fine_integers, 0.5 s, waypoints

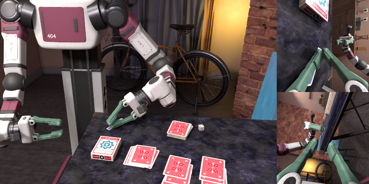R 386 48 8, -18 98 0, 0 0 -100, 26. L 352 230 17, 36 -76 -54, 24 -49 84, 0. Camera 1128 398 481, -91 -9 -40, -9 100 0
38617,4818,774,-15662,-1394,1393,2614,35195,23045,1700,21011,4803,2603,0

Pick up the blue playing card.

38694,4792,740,-15651,-1391,1408,2614,36254,20472,1498,21236,3449,1863,500
